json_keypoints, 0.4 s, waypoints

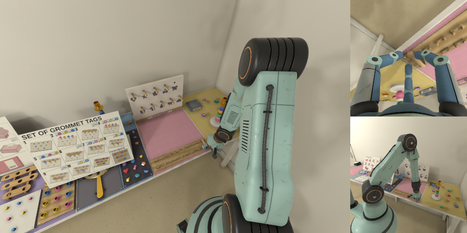R 328 -191 843, 23 -1 -97, 91 35 21, 28, tips 0 -22 146, 19 11 146, -19 11 147. Base. Head -25 47. Camera 42 177 1562, 62 -29 -73, -42 -91 0
{"arm": {"points": [300.7, -189.4, 960.1, 306.2, -199.4, 838.2, 350.5, -182.5, 848.5], "thumb": [0.0, -22.3, 146.3], "index": [19.0, 11.2, 146.3], "middle": [-19.5, 11.0, 146.7]}, "base": [0.0, 0.0, 0.000], "head": [-0.436, 0.821]}

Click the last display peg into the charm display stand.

{"arm": {"points": [298.2, -189.8, 953.0, 303.1, -198.6, 831.0, 347.5, -181.9, 841.2], "thumb": [0.0, -22.4, 146.2], "index": [19.0, 11.3, 146.4], "middle": [-19.7, 11.2, 146.8]}}
